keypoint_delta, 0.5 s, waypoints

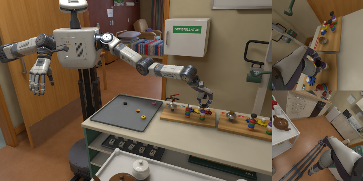R -429 342 868, 0 100 0, -4 0 -100, 96, tips 15 -12 123, 21 106 124, 4 106 125, -13 107 122, -28 104 102. L 376 523 1007, 0 100 0, -97 0 -24, 20, tips 16 -29 124, 24 -64 125, 6 -64 125, -10 -40 63, -21 -39 57. Base. Camera 640, -1 39 92, 100 2 0

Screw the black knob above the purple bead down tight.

R500499500 L500500500516500521484500479t500491498i499503499m500507497r500500496l500500496
